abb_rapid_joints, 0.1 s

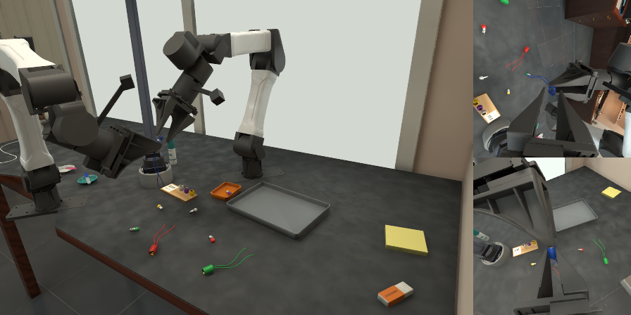R joints 31 9 96 62 38 103, 284 20 220, -29 75 -60, 92 39 4, 13. L joints 53 -26 116 45 82 -108, 277 43 237, 31 -64 -70, 14 -70 70, 27. Camera 947 42 444, -90 21 -38, 25 97 -5
T_ROB_R: MoveAbsJ [30.8,9.2,95.9,62.2,38.1,102.9], vmax, fine, tool0;
T_ROB_R: g_MoveTo 13.0;
T_ROB_L: MoveAbsJ [52.6,-25.8,115.8,45.0,81.7,-108.5], vmax, fine, tool0;
T_ROB_L: g_MoveTo 26.8;

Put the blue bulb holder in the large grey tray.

T_ROB_R: g_MoveTo 3.0;
T_ROB_L: MoveAbsJ [52.6,-25.8,115.8,44.8,81.6,-110.5], vmax, fine, tool0;
